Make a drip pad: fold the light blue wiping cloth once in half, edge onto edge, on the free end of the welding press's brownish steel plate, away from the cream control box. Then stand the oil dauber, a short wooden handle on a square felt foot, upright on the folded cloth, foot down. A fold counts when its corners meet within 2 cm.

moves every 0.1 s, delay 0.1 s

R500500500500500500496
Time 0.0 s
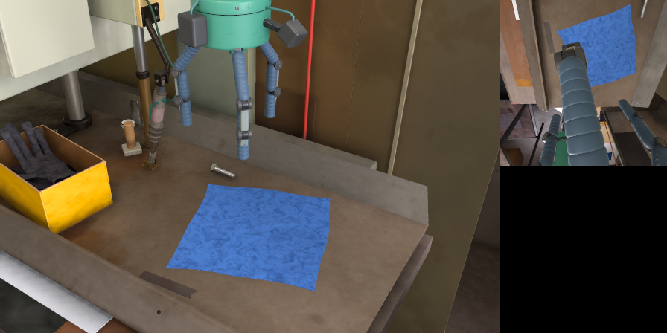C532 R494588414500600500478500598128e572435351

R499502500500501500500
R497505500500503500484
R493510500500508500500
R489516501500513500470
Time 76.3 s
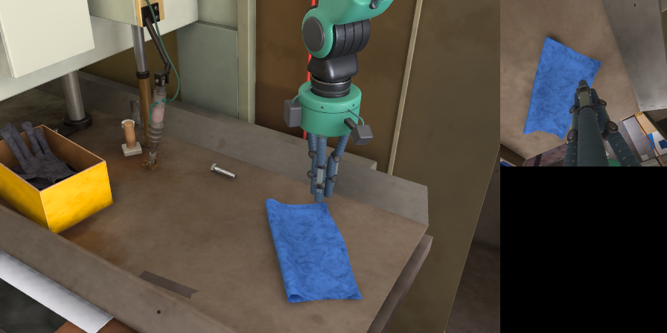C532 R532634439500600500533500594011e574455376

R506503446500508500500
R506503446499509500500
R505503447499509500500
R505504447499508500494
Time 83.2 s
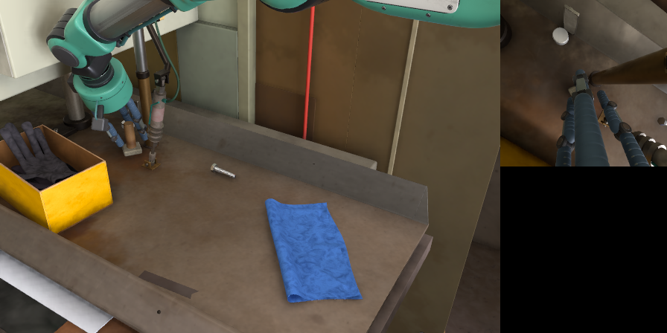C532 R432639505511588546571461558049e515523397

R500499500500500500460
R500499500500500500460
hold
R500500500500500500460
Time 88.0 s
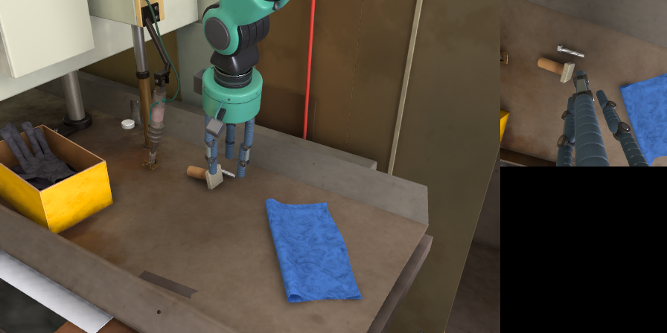C532 R486632466490598518590501543046e554470385

R481508522
R484507515
R489506508
R495502504
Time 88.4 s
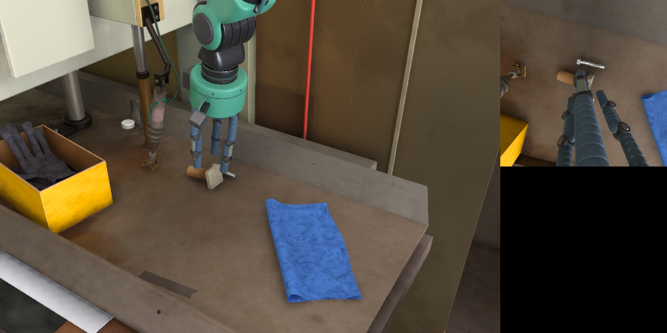C532 R480635472489598517591503542046e551475389

hold
hold
R500501500
R500501499
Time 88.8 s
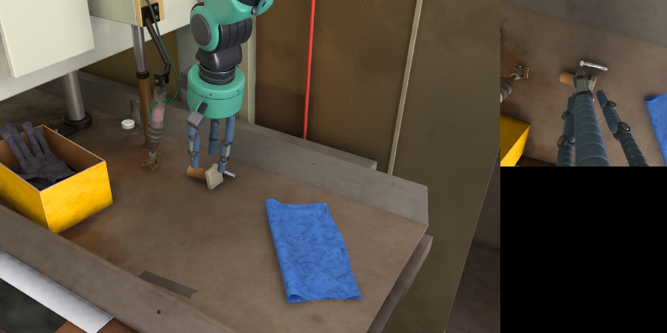C532 R479636473488598517591503542046e550476390

R501505498500499501500
R502509497
R502515497
R501519498
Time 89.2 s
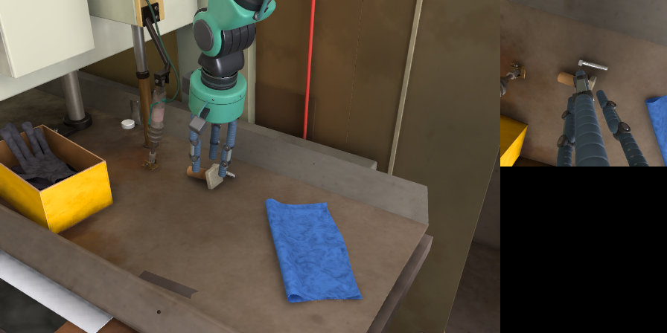C532 R480639472487598517590504543046e549477391

R501518499
R501514500
R500507500
hold
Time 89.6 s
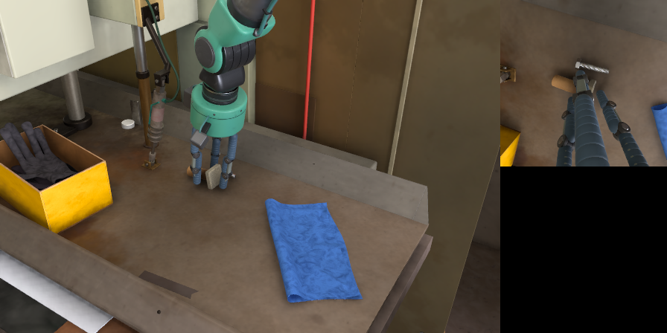C532 R480645472487598517590504543046e548481392

hold
R500500499500500500460
R500500499500500500460
R500500499500500500460
R500500500500500500460
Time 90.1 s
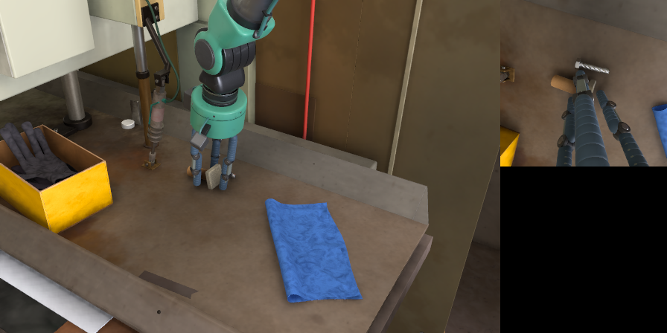C532 R480645472487598517590504543045e548481392

R500500500500500500490
R500500500500500500490
R500500500500500500490
R500500500500500500490
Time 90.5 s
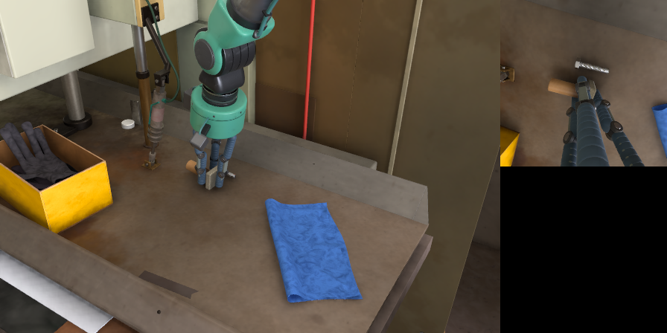C532 R480645472488598517590504543025e548481392

hold
hold
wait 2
R501498500500495501500
R501497500500490501500
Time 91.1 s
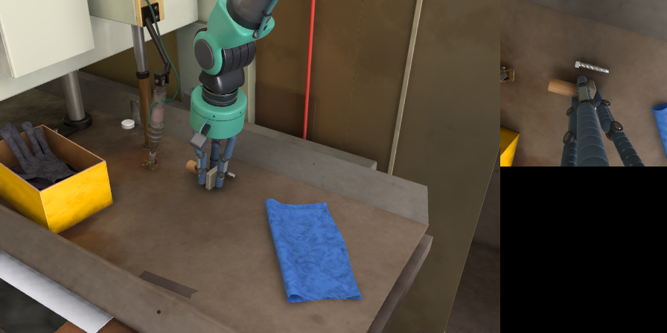C532 R480645472487598517589504545025e548481392

R501494499500486500500
R500493499500483500500
R501493498500481500500
R502494498500480500500
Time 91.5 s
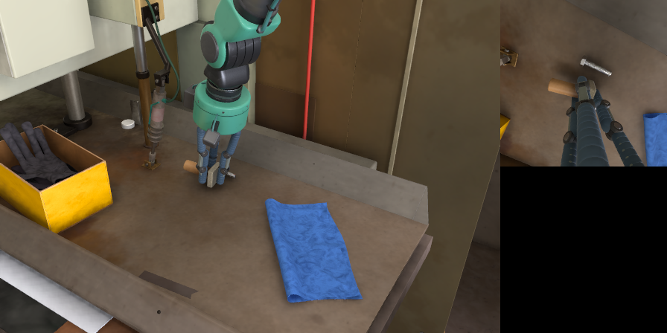C532 R480643471483598513576504565025e550479393

R502495497500481500500
R501496496500482500500
R502497495500482500500
R502499494499481500500
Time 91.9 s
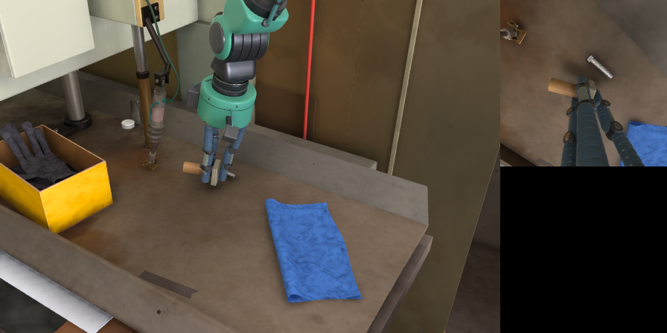C532 R481641469480598509556504583025e552478393

R503500493499481500500
R503500493500481500500
R503500492500480500500
R503500492500480500500
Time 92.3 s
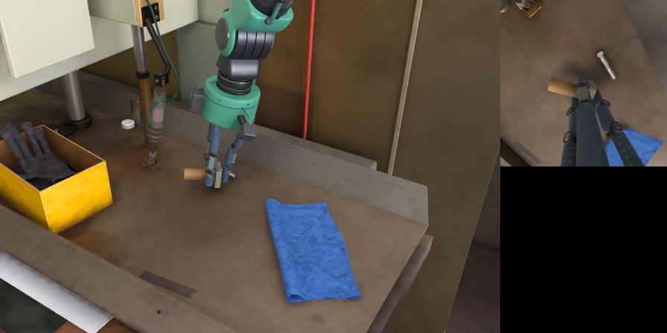C532 R482641466479598503531504595025e554479394

R503500493500481500500
R503499493500481500500
R503499493500481500500
R503501493500481500500
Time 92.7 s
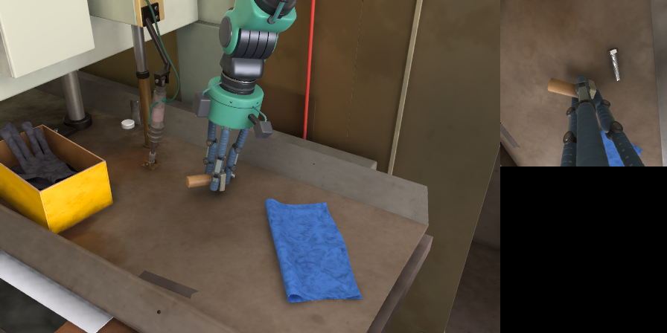C532 R483641464479598497504504600025e555479394

R502502494500484500500
R502504495500488500500
R501507496
R501509496499498500500
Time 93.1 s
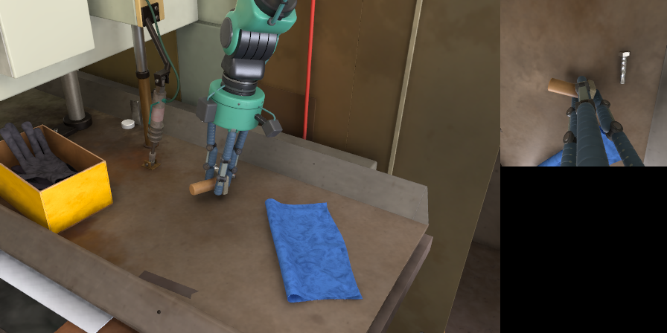C532 R484643462480598493486504599025e555481395

R501507497
R501503499500500500500
hold
hold
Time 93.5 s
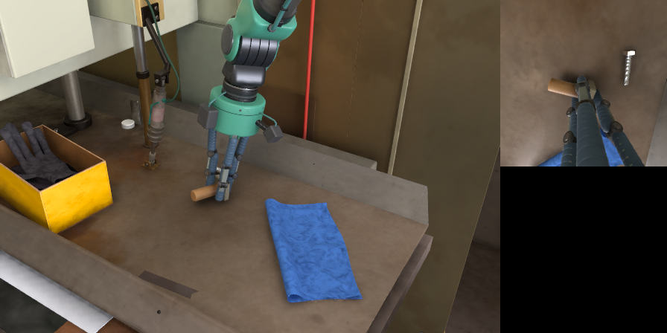C532 R484645461480598493486504599025e554482395

R500500500500500500521
hold
hold
hold
hold
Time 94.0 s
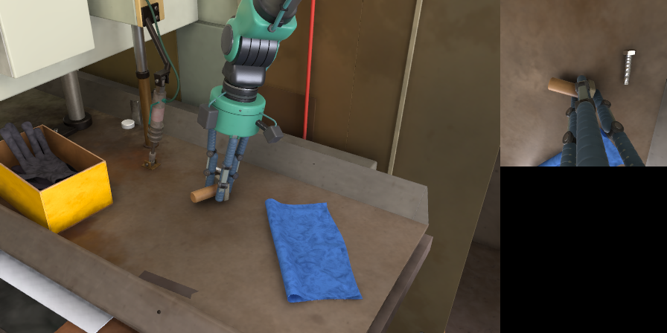C532 R484645461480598493486504599044e554482395

hold
R500499500
R500496500502500498500
R500492500504500495500
R500487499506500490500
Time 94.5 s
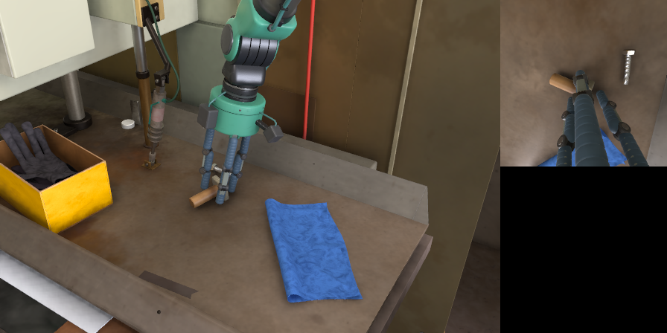C532 R485645461480598494486504599046e554481395

R501483500508501487500
R499482500509501485500
R498483499510501485500
R496490497510501484500
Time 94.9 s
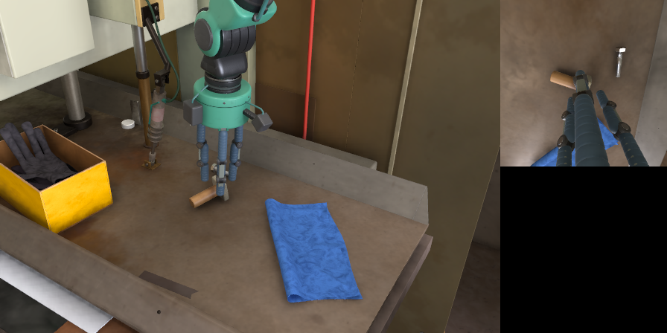C532 R484638461499600506487494599046e548476387

R494495496510501484500
R492499495510501484500
R491501494510501484500
R491502493510501484500
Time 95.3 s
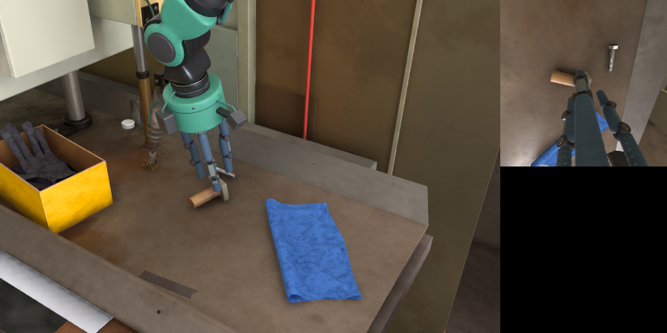C532 R482636459518597518486485598046e540479383

R490502493510501484500
R490502493510500485500
R490502492510500485500
R491501493510501485500
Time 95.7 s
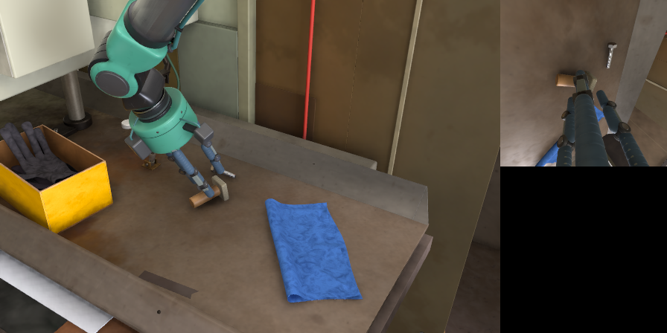C532 R478637456540586532482473595046e525490377

R491502494510501486500
R493501495508500489500
R495500495506500492500
hold
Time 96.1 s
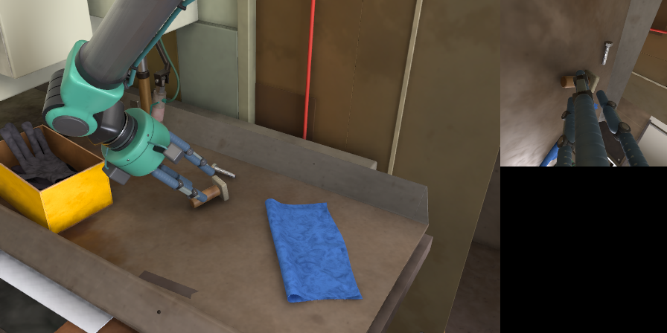C532 R475637454554574541477466591046e517498374

R499501499501500498500
hold
hold
R502503501
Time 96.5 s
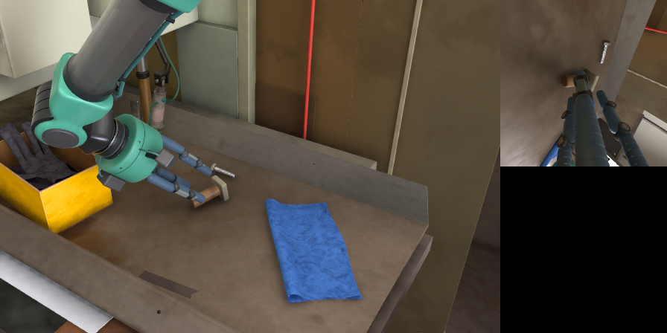C532 R474637453557570543476464590046e515501373

R505507503
R506512504499500500500
R506514504
R504512503
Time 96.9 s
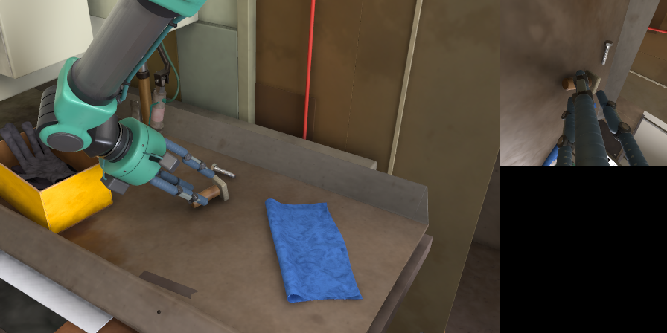C532 R475640454557570542476465590046e515502375

R502509502
hold
R501501500
R501500500500500500460
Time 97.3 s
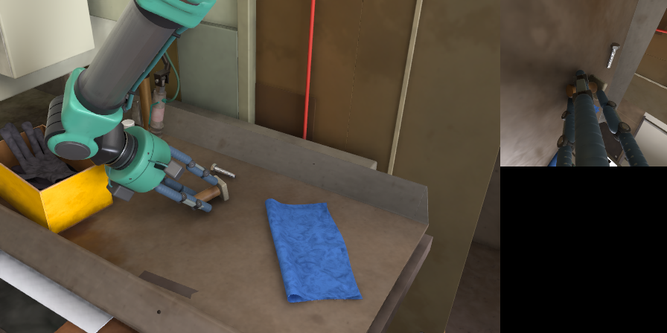C532 R476644455557571542476465591046e515504376

R501500500500500500460
R500500500500500500460
hold
R500500500500500500465
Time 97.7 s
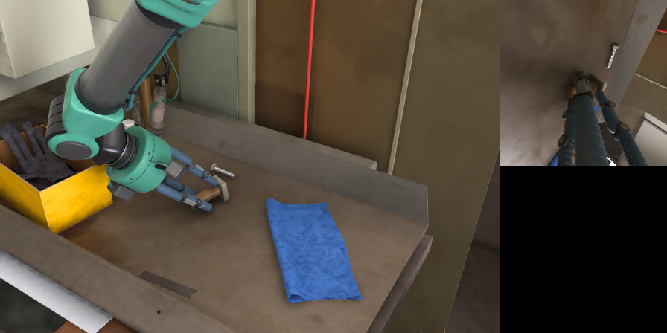C532 R477644455557571542476465591027e515504376

hold
hold
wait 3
R502495499498501503500
R503487499497502506500
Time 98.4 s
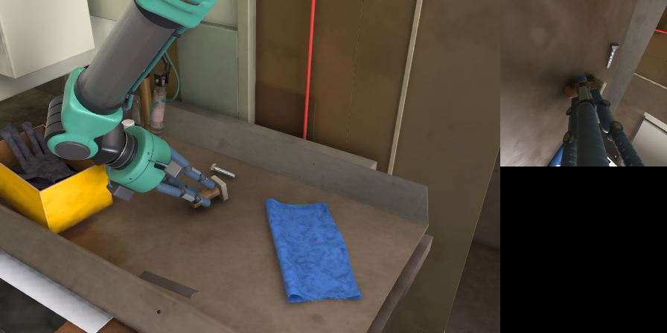C532 R476644455557571542476465591026e515503376

R505475499496502510500
R507469498494503512500
R510468495493503515500
R514472493492504516500
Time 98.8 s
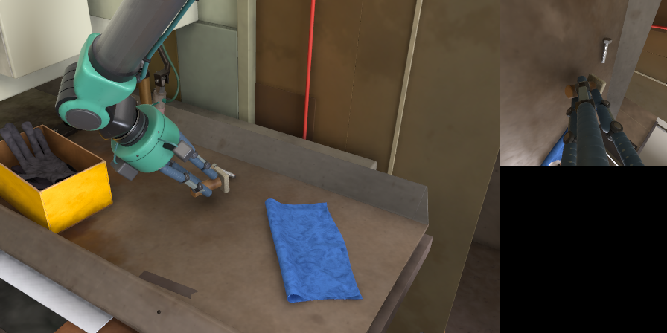C532 R479634454547581536484468593026e526487375

R517480491492504517500
R518489490492504517500
R519496489492504517500
R521499487492504517500
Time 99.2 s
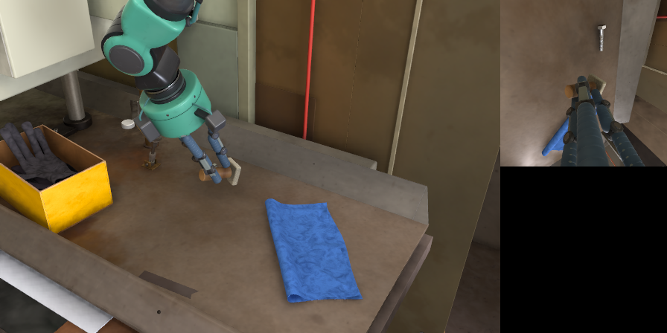C532 R485627451530592526494474596026e539474374

R523502486491504518500
R524503485491504518500
R523503485491504518500
R524504485492504517500
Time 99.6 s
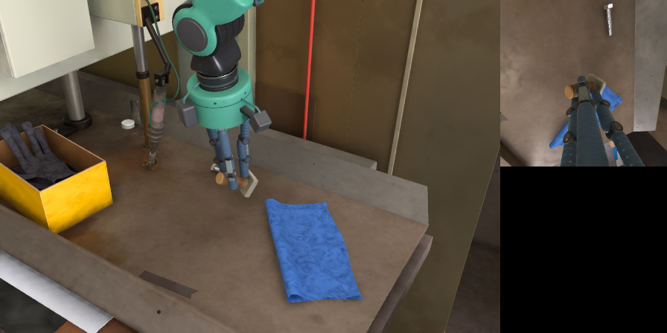C532 R495628445504599512506487599026e558462373

R524503486492504517500
R524503485492503517500
R524502486492503518500
R524503485492504518500
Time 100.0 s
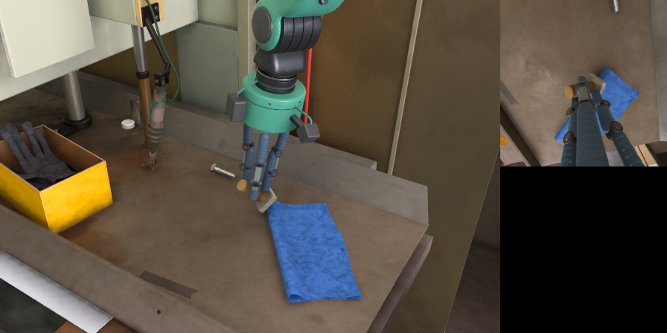C532 R504629440483598503512499599026e568458374

R524503485492504518500
R523502485492503518500
R522501486492503518500
R523502486492504518500
